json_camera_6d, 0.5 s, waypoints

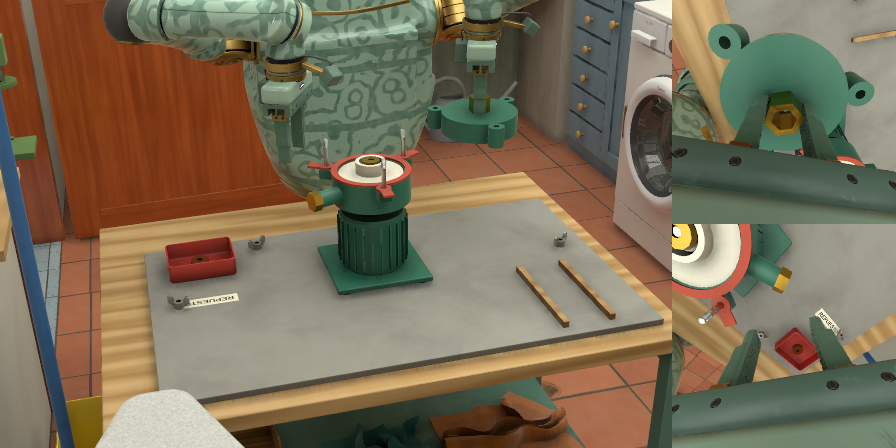R -72 -126 1532, 5 89 45, -30 45 -84, 54. L 257 -217 1669, 4 89 46, -16 46 -87, 35. Base. Camera 836, -4 -89 -45
{"right": {"position": [-0.072, -0.126, 1.532], "rotation": [0.952, 0.095, -0.290, -0.302, 0.445, -0.843], "gripper": 0.054}, "left": {"position": [0.257, -0.217, 1.669], "rotation": [0.987, 0.041, -0.156, -0.158, 0.458, -0.875], "gripper": 0.035}, "base": [0.000, 0.000, 0.000]}

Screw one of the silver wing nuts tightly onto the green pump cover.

{"right": {"position": [-0.186, -0.042, 1.529], "rotation": [0.906, 0.159, -0.393, -0.422, 0.426, -0.800], "gripper": 0.054}, "left": {"position": [0.144, -0.254, 1.577], "rotation": [0.987, 0.040, -0.157, -0.158, 0.452, -0.878], "gripper": 0.000}, "base": [0.000, 0.000, 0.000]}
